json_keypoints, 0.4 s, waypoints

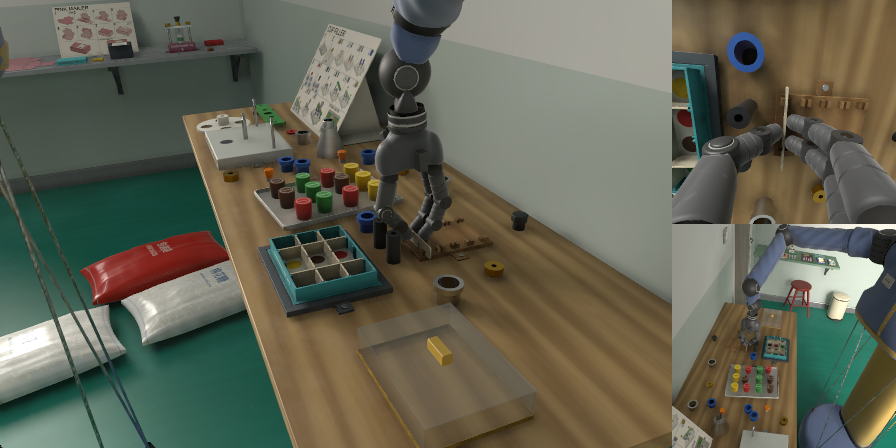R 666 -346 38, 7 -2 -100, 95 -30 7, 4, tips 0 -14 177, 15 13 178, -15 13 178. Camera 92 -931 460, 52 73 -45, 80 -60 -4
{"arm": {"points": [657.2, -343.8, 157.7, 654.5, -342.5, 37.1, 677.2, -349.6, 38.9], "thumb": [0.0, -13.7, 176.7], "index": [15.2, 12.5, 178.4], "middle": [-15.2, 12.6, 178.3]}}

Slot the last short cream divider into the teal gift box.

{"arm": {"points": [657.1, -344.6, 157.7, 656.5, -343.8, 37.3, 675.5, -349.8, 38.9], "thumb": [0.0, -9.2, 176.7], "index": [15.2, 7.0, 178.5], "middle": [-15.2, 7.6, 178.3]}}
